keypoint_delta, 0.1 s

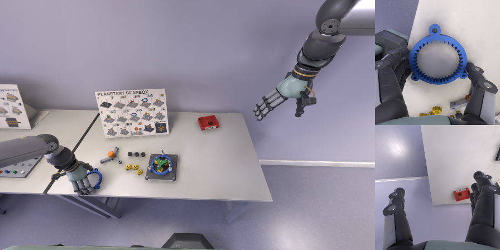R 337 347 385, 0 100 0, -100 0 2, 126, tips 0 -75 145, 23 74 147, 0 74 147, -23 74 147. L -509 725 288, 0 100 -1, -33 1 94, 108, tips 0 64 145, 23 -60 147, 0 -61 147, -23 -62 147. Base. Camera 743, 0 73 68, 100 0 0

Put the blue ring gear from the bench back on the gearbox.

R500500500i500500500m500500500 L500500500502500496499500504t500498500i500505500m500502500r500503500 B500500500
